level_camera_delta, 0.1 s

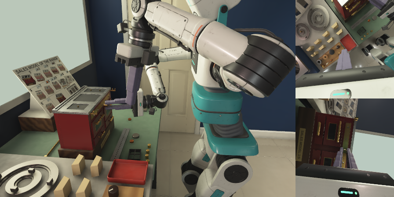R -190 375 829, -98 0 -19, 0 -100 0, 15. L -53 228 541, -19 98 2, 59 10 80, 0. Base. Camera 592, 0 38 92, 100 1 0

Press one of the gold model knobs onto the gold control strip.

R499500501500500500485 L500500500 B500500500
